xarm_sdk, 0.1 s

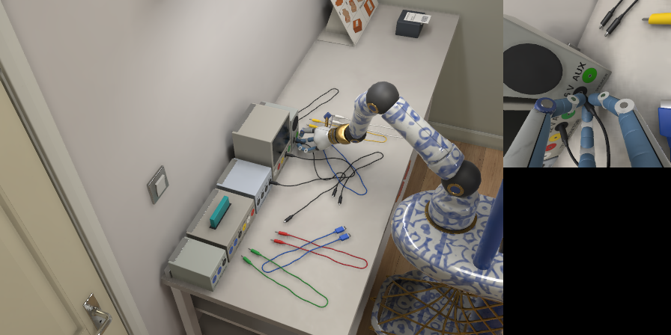R 651 -188 867, 86 -5 -50, -50 3 -87, 7, tips 0 -11 145, 9 6 146, -11 7 146. Base. Camera 68 1230 2287, 35 -61 -71, -90 -43 -8
arm.set_servo_cartesian([650.9, -188.4, 866.6, -120.0, 0.1, -93.2])
arm.set_gripper_position(44)
arm.move_thumb(0.0, -11.3, 144.8)
arm.move_index(9.1, 5.6, 145.5)
arm.move_middle(-11.0, 6.8, 145.7)
base.move(0.0, 0.0, 0.0)

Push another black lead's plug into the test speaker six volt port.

arm.set_servo_cartesian([655.6, -188.7, 867.2, -119.9, 0.1, -93.2])
arm.set_gripper_position(0)
arm.move_thumb(-1.0, -5.2, 141.9)
arm.move_index(-10.8, -0.3, 133.4)
arm.move_middle(10.7, -0.7, 132.7)
